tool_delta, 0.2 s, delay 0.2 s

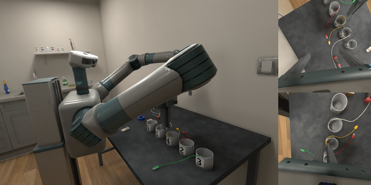R 114 364 712, -1 100 0, 87 1 48, 16. L 258 259 940, 2 99 -13, -98 0 -19, 128. Base. Camera 488, -2 23 97, 100 8 0

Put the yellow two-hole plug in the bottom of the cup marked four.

R500508544499500491500 L500500500500500500500 B500500500
